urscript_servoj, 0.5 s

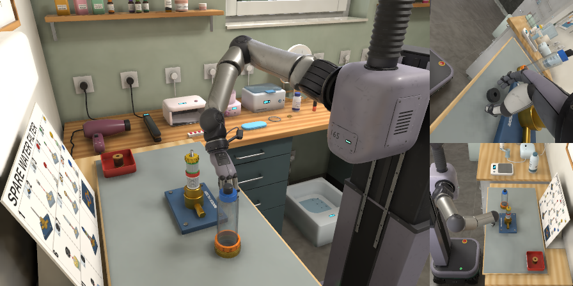R joints 126 65 29 124 -54 -34 -62, 362 -132 33, -1 0 -100, 7 100 0, 48, tips 13 9 105, 20 70 105, 6 70 105, -8 34 55. Torso joints 790. Base. Camera 652 501 533, -33 -83 -45, -93 37 -1
servoj([2.1941, 1.1414, 0.5144, 2.1560, -0.9475, -0.5965, -1.0875])
rq_move(102)
set_thumb([0.013, 0.009, 0.105])
set_index([0.020, 0.070, 0.105])
set_middle([0.006, 0.070, 0.105])
set_ring([-0.008, 0.034, 0.055])
set_torso([0.790])
set_base([0.000, 0.000, 0.0000])

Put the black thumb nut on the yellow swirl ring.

servoj([2.1682, 1.1346, 0.5162, 2.1477, -0.9453, -0.5768, -1.1026])
rq_move(132)
set_thumb([0.013, 0.017, 0.105])
set_index([0.020, 0.062, 0.105])
set_middle([0.006, 0.062, 0.105])
